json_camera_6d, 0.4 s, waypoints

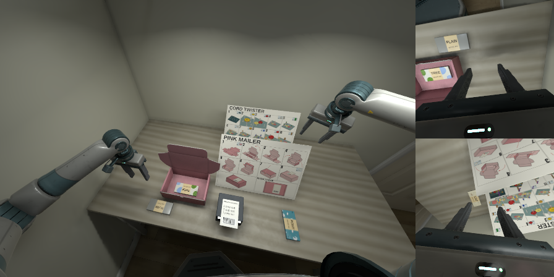R 471 -13 688, 12 45 89, -79 -49 36, 70. L -335 185 746, 0 68 73, -98 -14 13, 70. Base. Camera 804, 0 -68 -73
{"right": {"position": [0.471, -0.013, 0.688], "rotation": [-0.597, 0.747, -0.293, -0.793, -0.494, 0.357], "gripper": 0.070}, "left": {"position": [-0.335, 0.185, 0.746], "rotation": [-0.195, 0.720, -0.666, -0.981, -0.142, 0.134], "gripper": 0.070}, "base": [0.000, 0.000, 0.000]}

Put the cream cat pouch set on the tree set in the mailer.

{"right": {"position": [0.564, 0.034, 0.822], "rotation": [-0.341, 0.887, -0.310, -0.934, -0.283, 0.218], "gripper": 0.070}, "left": {"position": [-0.335, 0.185, 0.746], "rotation": [-0.195, 0.720, -0.666, -0.981, -0.141, 0.135], "gripper": 0.070}, "base": [0.000, 0.000, 0.000]}
